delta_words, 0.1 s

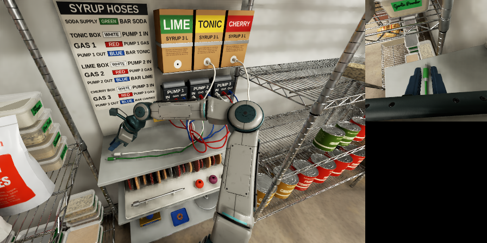R -300 450 480, -70 70 -11, -16 -1 99, 18. Base. Head -23 34. Camera 531, 0 56 83, 100 0 0

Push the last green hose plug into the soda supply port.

R left 7 down 25 near 4 cw 2 B500500500
